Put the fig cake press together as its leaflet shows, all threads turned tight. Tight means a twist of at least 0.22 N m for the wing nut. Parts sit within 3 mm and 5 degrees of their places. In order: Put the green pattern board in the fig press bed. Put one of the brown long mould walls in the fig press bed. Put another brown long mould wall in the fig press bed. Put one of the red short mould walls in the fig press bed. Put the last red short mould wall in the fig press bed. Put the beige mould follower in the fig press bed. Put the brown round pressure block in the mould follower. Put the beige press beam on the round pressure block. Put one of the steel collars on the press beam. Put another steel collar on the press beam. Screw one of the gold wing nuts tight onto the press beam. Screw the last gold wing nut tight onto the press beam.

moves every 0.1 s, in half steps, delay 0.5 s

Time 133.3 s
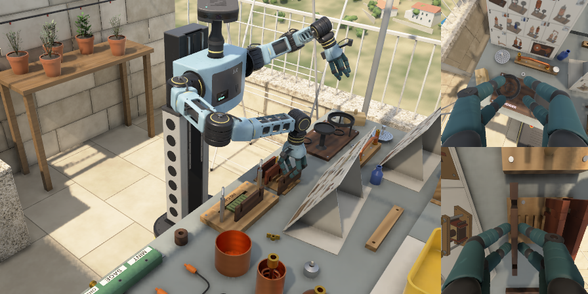C532 R573734585500600501422500563006t519489631i519511631m481511631r481489631e501674557 L634672679553583484465505407027t519522631i519478631m481478631r481522631e589663753

R487368492502500502500t500519490i500470481m500469480r500530480
R474354485t500520489i500468479m500468478r500532478
R457356474504500502500
R435368460504500502500
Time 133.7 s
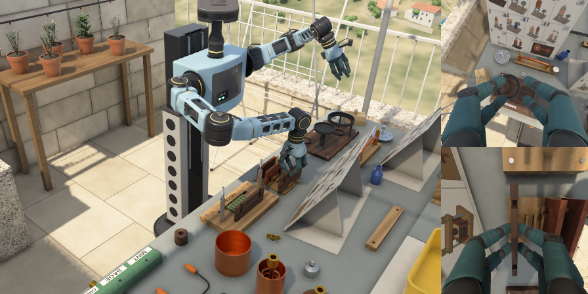C532 R573728585500600500422500563003t519490629i519510630m481510630r481490630e501672557 L634672679553583484465505407027t519522631i519478631m481478631r481522631e589663753

R414386447506500503500e427440475
R393414436505500505500e401450469
R378440426505500505500
R369470421505500505500
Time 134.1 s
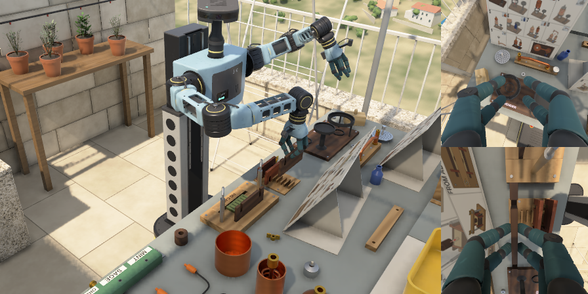C532 R568703582500600502422499563003t519490629i519510630m481510630r481490630e498663556 L634672679553583484465505407027t519522631i519478631m481478631r481522631e589663753

R367496419505500505500
R371526423505500505500
R378556428505500505500
R397590439505500505500
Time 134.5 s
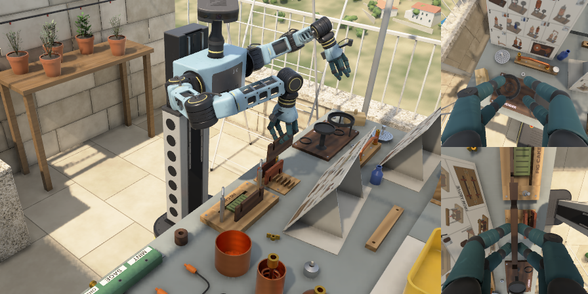C532 R553690573499600504423496563003t519490629i519510630m481510630r481490630e482655550 L634672679553583484465505407027t519522631i519478631m481478631r481522631e589663753

R417616451
R443634469503500504500
R464636481
R481618492502500502500
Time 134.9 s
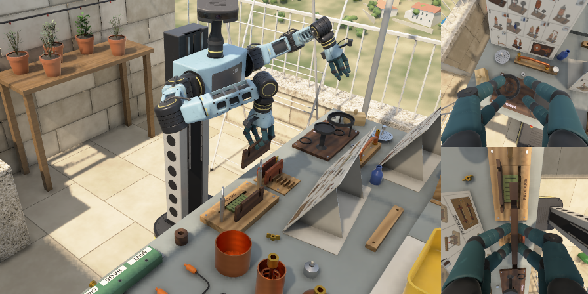C532 R528694558497600508423493563003t519490629i519510630m481510630r481490630e459660547 L634672679553583484464505407027t519522631i519478631m481478631r481522631e589663753

R490592497
R496554500
hold
hold
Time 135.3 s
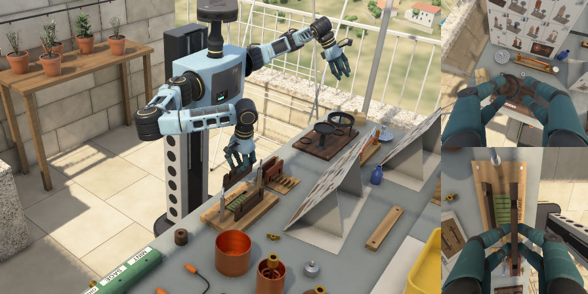C532 R519714553495599510423490563003t519490629i519510630m481510630r481490630e446667549 L634672679553583484465505407027t519522631i519478631m481478631r481522631e589663753

hold
R498498502
hold
R498500504502500500500
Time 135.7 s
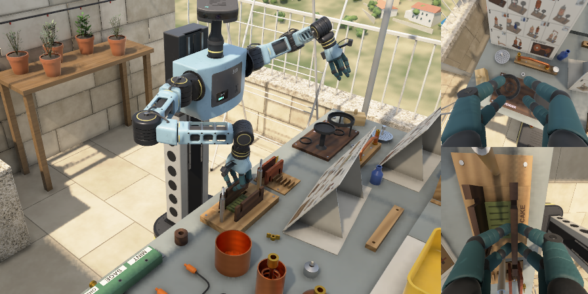C532 R518727552495599511423489563003t519490629i519510630m481510630r481490630e445670549 L634672679553583484465505407027t519522631i519478631m481478631r481522631e589662753

R498502504504500500500
R498508504
R498512504
R498514502
R498512502
R500508500
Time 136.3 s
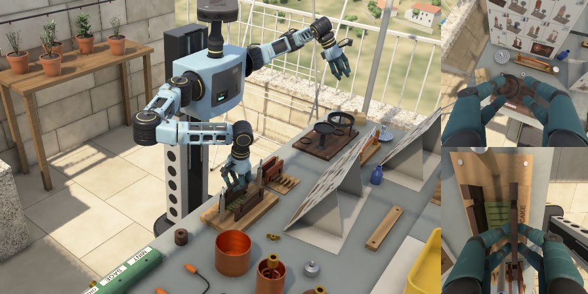C532 R518727552495599512423489563003t519490629i519510630m481510630r481490630e445670549 L634672679553583484465505407027t519522631i519478631m481478631r481522631e589662753

R502504498
R504502497498500498500
R502502496499500496500m500467477
R496502500495500491500
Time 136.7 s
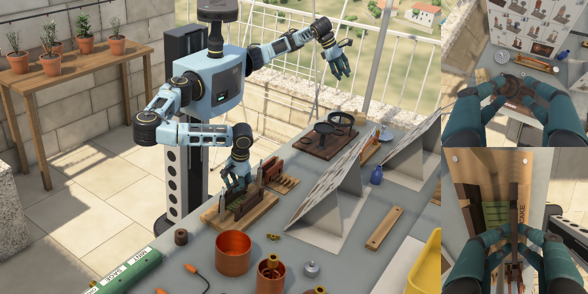C532 R518729553495599512423488563003t519490629i519510630m481510630r481490630e445671549 L634672679553583484465505407027t519522631i519478631m481478631r481522631e589662753

R488502502491500489500
R483502504492500487500
R484502502491500489500
R490504503493500495500
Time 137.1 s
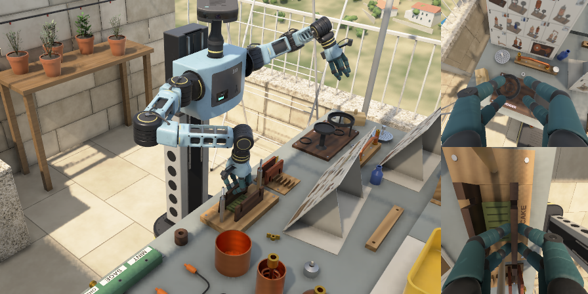C532 R519730552495599512423489563003t519490629i519510630m481510630r481490630e445671549 L634672679553583484465505407027t519522631i519478631m481478631r481522631e589663753

R498506504492500501500
R501508504493500505500
R501510504
R501508504498500504500i500468478r500533477
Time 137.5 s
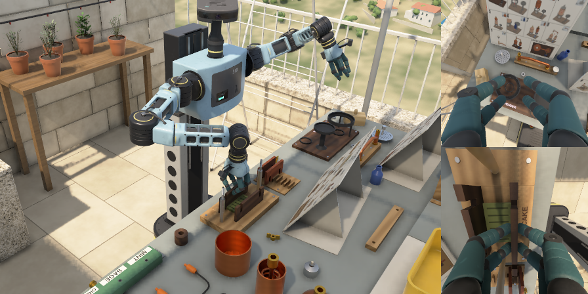C532 R517730552501600508422496563003t519490629i519510630m481510630r481490630e439671551 L634672679553583484465505407027t519522631i519478631m481478631r481522631e589663753

R500506504498500502500
hold
hold
hold
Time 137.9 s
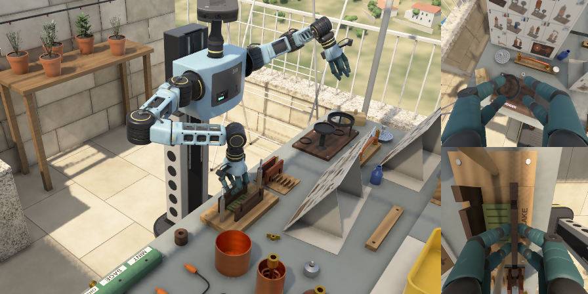C532 R517732553501600503422499563003t519490629i519510630m481510630r481490630e440671551 L634672679553583484465505407027t519522631i519478631m481478631r481522631e589662753

R500502502t500515493i500475485m500474484r500526484
Rt500505498i500491496m500490496r500510496
Rt500499500i500501500m500501500r500499500
Rt500497500i500503500m500503500r500497500
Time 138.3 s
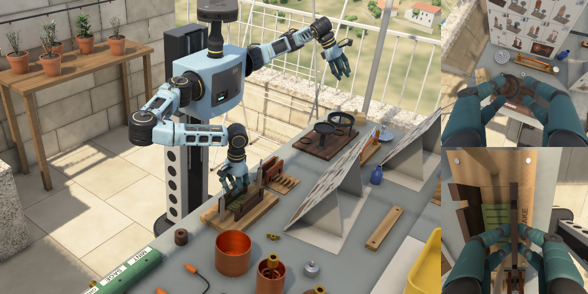C532 R517732553500600502422499563003t519490629i519510630m481510630r481490630e441671551 L634672679553583484465505407027t519522631i519478631m481478631r481522631e589662753

Rt500497500i500503500m500503500r500497500
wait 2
Rt500498500i500503500m500503500r500497500
R498494502t500498501m500503500
R498468502t500497501i500503500m500503500r500497500
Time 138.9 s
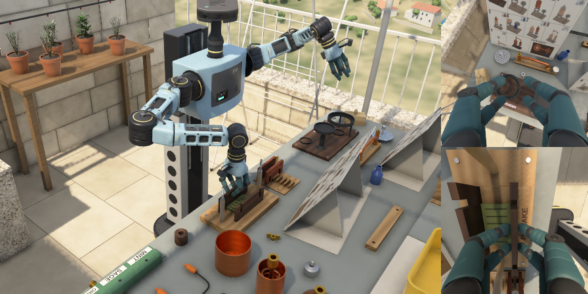C532 R517733553500600502422498563010t519487630i519513630m481513631r481487630e441671551 L634672679553583484465505407027t519522631i519478631m481478631r481522631e589663753

R497444510
R498436548496500498500i500502501r500498501
R500446593493500493500
R514466627m500501500
R533482639497500494500e571494479
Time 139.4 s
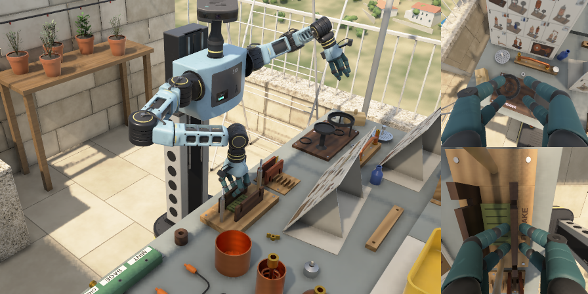C532 R517732553500600502422499563015t519485630i519516630m481516631r481484630e441671551 L634672679553583484465505407027t519522631i519478631m481478631r481522631e589662753

R558496634499500494500e610496473
R579504625499500492500e638498479
R599510607501500492500
R616514591503500492500
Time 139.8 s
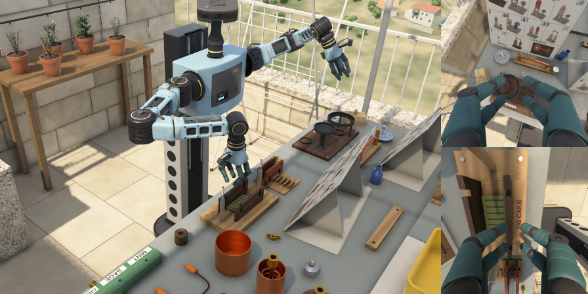C532 R517722563502600499422502563018t519483631i519518631m481517631r481482631e442669550 L634672679553583484465505407027t519522631i519478631m481478631r481522631e589662753

R626520570504500500500
R629524550505500509500
R612530526505500511500
R584532508503500508500
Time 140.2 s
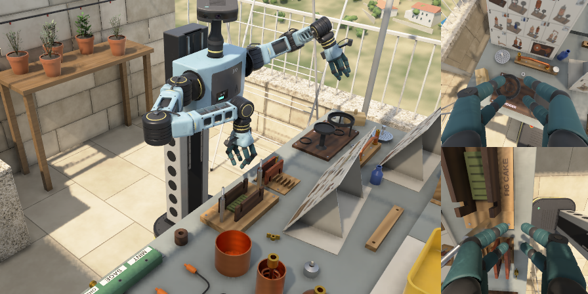C532 R531722587506600497423507563019t519483631i519518631m481518631r481482631e464669546 L634672679553583484465505407027t519522631i519478631m481478631r481522631e589662753

R546524500501500504500
hold
hold
hold
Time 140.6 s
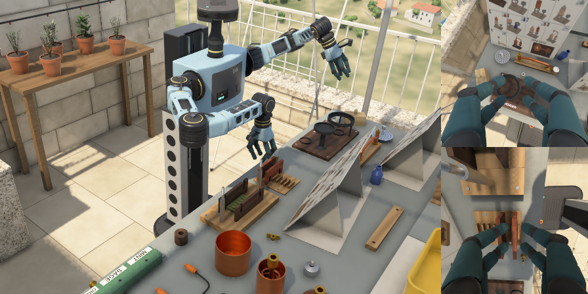C532 R550725597503600499422503563019t519483631i519518631m481518631r481482631e490672551 L634672679553583484465505407027t519522631i519478631m481478631r481522631e589662753

hold
R500516500
R500532498
R500544498
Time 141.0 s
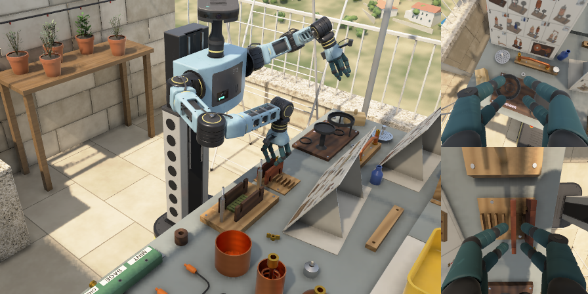C532 R558729597500600500422500563019t519483631i519518631m481518631r481482631e495673554 L634672679553583484465505407027t519522631i519478631m481478631r481522631e589662753

R498542498
R498528500
hold
hold
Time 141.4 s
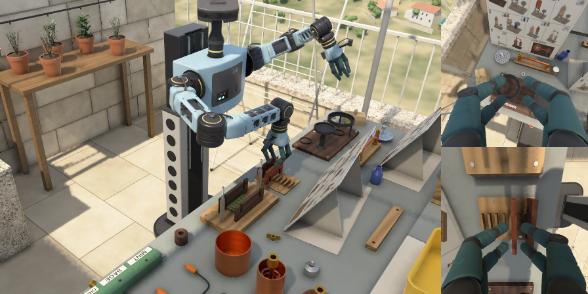C532 R559732597500600500422500563019t519483631i519518631m481518631r481482631e495674554 L634672679553583484465505407027t519522631i519478631m481478631r481522631e589662753

hold
R496500500
hold
Rt500501501i500497500m500498501r500503500
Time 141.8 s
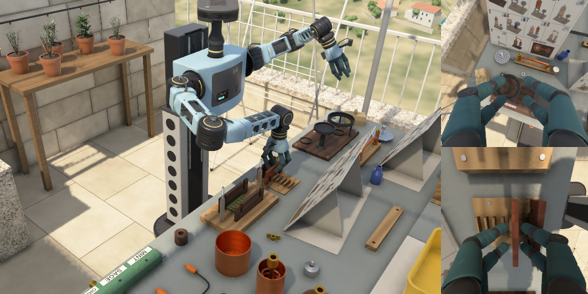C532 R559737597500600500422500563019t519483631i519518631m481518631r481482631e495677554 L634672679553583484465505407027t519522631i519478631m481478631r481522631e589662753

Rt500504501i500495500m500496501r500506500
Ri500495500m500495500
Rt500506500i500494500m500494500r500506500
Rt500506498i500492497m500492497r500508497
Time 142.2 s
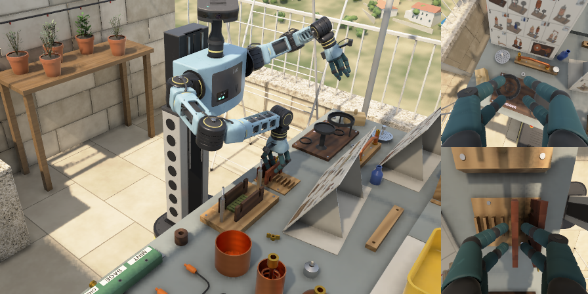C532 R558737597500600500422500563018t519483631i519517631m481517631r481482631e495677554 L634672679553583484465505407027t519522631i519478631m481478631r481522631e589662753

Rt500514493i500480490m500480490r500520490
R498498500t500512494i500482491m500482491r500518491
R498474500m500483492
R498442500502496498500t499514493i500477488m500477488r500523488
R495400493504480497500t499516492i500474486m500474486r500525486
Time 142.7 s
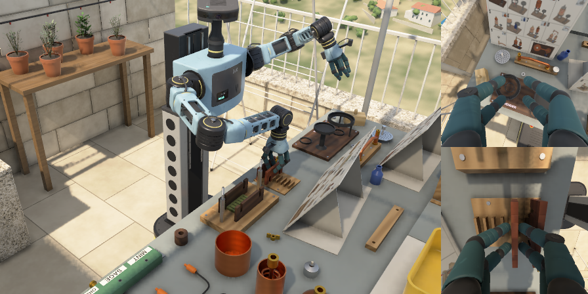C532 R558737597500600500422500563008t519488632i519512631m481513631r481488631e495677554 L634672679553583484465505407027t519522631i519478631m481478631r481522631e589662753

R488370484507460495500
R474356468507438491500t500516492
R460358449510424487500i500475486m500475486
R446378429510416483500
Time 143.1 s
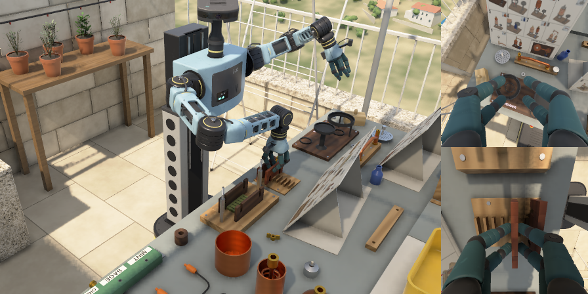C532 R559735597500600500422500563004t519490630i519511630m481511630r481490630e495675554 L634672679553583484465505407027t519522631i519478631m481478631r481522631e589662753

R435400411508414481500
R426424400507412479500e383490481
R421446391505412476500e376500489
R417476387503414474500
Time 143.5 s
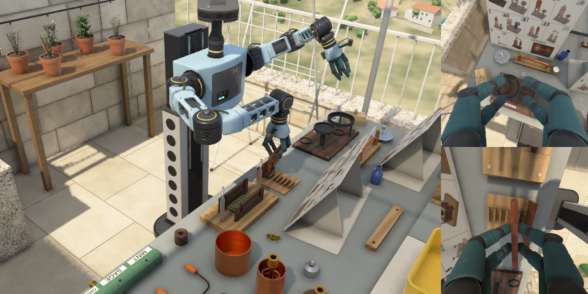C532 R555710592505600505407503536004t519490630i519510630m481510630r481490630e488667551 L634672679553583484465505407027t519522631i519478631m481478631r481522631e589662753

R416506385501414474500
R426554398499418474500
R441596420497424473500t500515493i500476487m500476487
R462612451497440477500
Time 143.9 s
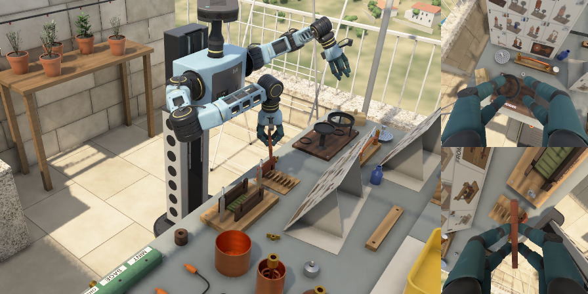C532 R546696579512598513401513491004t519490630i519510630m481510630r481490630e468665547 L634672679553583484465505407027t519522631i519478631m481478631r481522631e589663753

R479602475496458483500
R491568493497476490500
R496534500
R498512502498496498500
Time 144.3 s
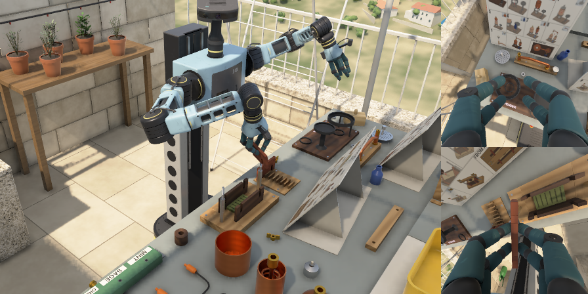C532 R533699560518596523421528445004t519490630i519510630m481510630r481490630e447669549 L634672679553583484465505407027t519522631i519478631m481478631r481522631e589662753

hold
hold
Rr500524487
hold
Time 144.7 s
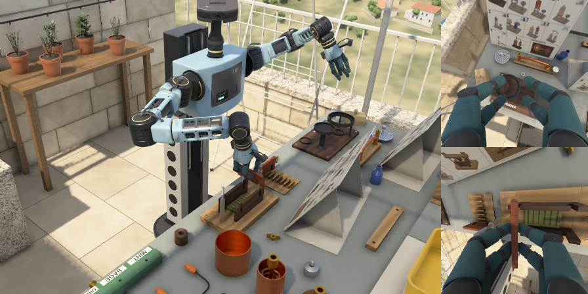C532 R529715555522594527440534428004t519490630i519510630m481510630r481490630e442672550 L634672679553583484465505407027t519522631i519478631m481478631r481522631e589662753

hold
R500496502
hold
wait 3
R498502500
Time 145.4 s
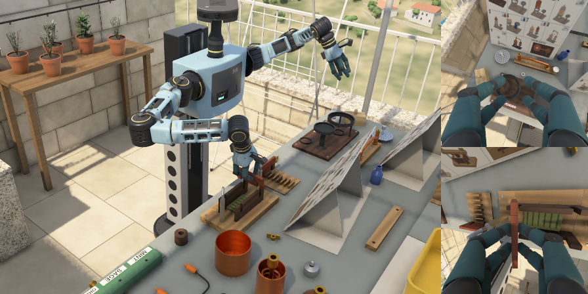C532 R529716555522594526441534427004t519490630i519510630m481510630r481490630e442672550 L634672679553583484465505407027t519522631i519478631m481478631r481522631e589662753

R498506500
R498510502500500502500
R498512502
R498510502498498504500
R498504500495500505500
R501500504489500511500
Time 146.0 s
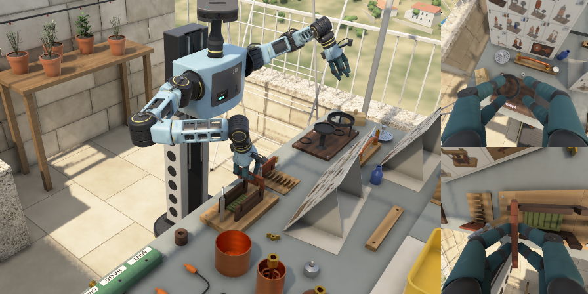C532 R529716555522594526441534427004t519490630i519510630m481510630r481490630e442672550 L634672679553583484465505407027t519522631i519478631m481478631r481522631e589662753

R505498509482500514500
R509500511478500517500
R508500513478500517500
R508502513480500518500
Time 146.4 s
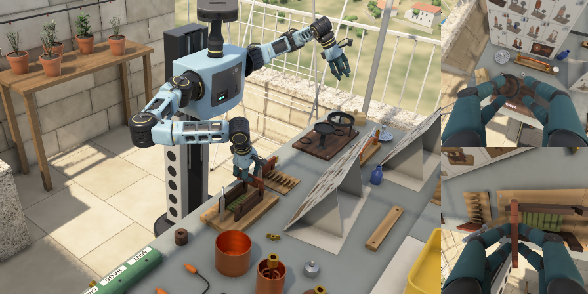C532 R529718555519595525440531426004t519490630i519510630m481510630r481490630e443673550 L634672679553583484465505407027t519522631i519478631m481478631r481522631e589662753

R507504511482500514500
R505508511484500512500e535498494
R505510509487500510500e527498495
R503510506491500507500e521498497
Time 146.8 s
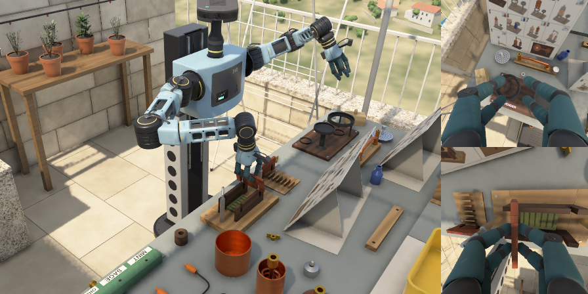C532 R530719556510598514438518424004t519490630i519510630m481510630r481490630e448673549 L634672679553583484465505407027t519522631i519478631m481478631r481522631e589662753

R501512504
R500512504498500502500
R500512504498500502500
R500512502
